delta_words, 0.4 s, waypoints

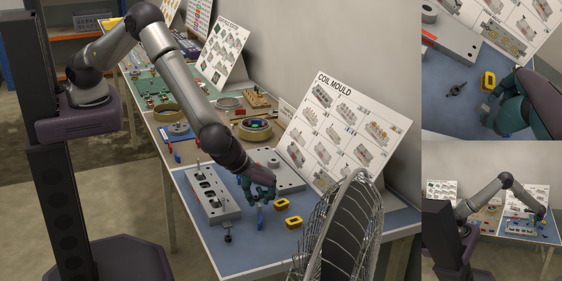R 103 664 920, 0 100 1, 99 0 17, 11, tips 16 29 125, 15 65 125, 6 43 74, -10 41 66, -22 39 60. Base. Camera 706, -2 46 89, 100 4 0

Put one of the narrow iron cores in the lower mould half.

R down 12 tipaway 0 close 1t500499500i500500500m500500500r500500499l500500499 B500500500
